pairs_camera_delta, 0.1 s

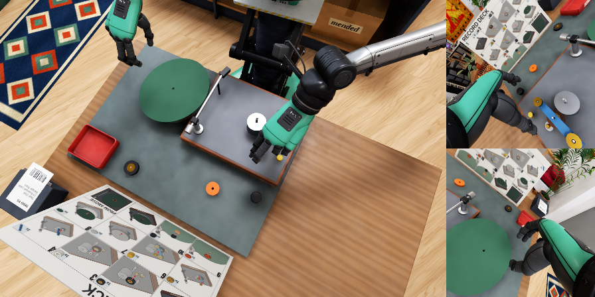R -206 -249 658, 6 30 95, -47 85 -24, 50, tips 15 14 124, 24 79 125, 6 79 125, -10 40 66, -22 39 60. L 116 -20 614, 5 31 95, 72 -67 18, 96, tips 15 12 123, 23 -105 125, 6 -104 125, -10 -40 66, -21 -39 60. Base. Camera 1588, -6 -30 -95

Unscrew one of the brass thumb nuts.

R: position x=+0 y=+0 z=+0 grip=+1 thumb thumb_x=+0 thumb_y=+0 thumb_z=+0 index index_x=+0 index_y=+0 index_z=+0 middle middle_x=+0 middle_y=+0 middle_z=+0 ring ring_x=+0 ring_y=+0 ring_z=+0 little little_x=+0 little_y=+0 little_z=+0 | L: position x=+0 y=+0 z=+2 thumb thumb_x=+0 thumb_y=-1 thumb_z=+0 index index_x=+0 index_y=+1 index_z=+0 middle middle_x=+0 middle_y=+0 middle_z=+0 ring ring_x=+0 ring_y=+0 ring_z=+0 little little_x=+0 little_y=+0 little_z=+0 | base forward=+0 left=+0 turn_left=+0.0
